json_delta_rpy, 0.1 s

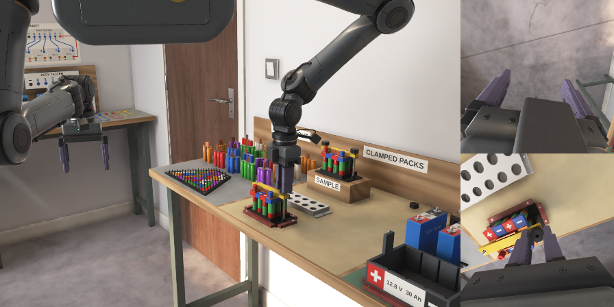R 176 -343 111, 0 0 -100, -98 -18 0, 25. L 261 187 184, 0 0 -100, 0 -100 0, 94. Base. Camera -907 2 523, 95 -17 -27, -18 -98 -2

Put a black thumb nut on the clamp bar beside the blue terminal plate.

{"right": {"rotation": {"roll": 0.0, "pitch": 0.0, "yaw": -12.3}, "grip": 0.16}}
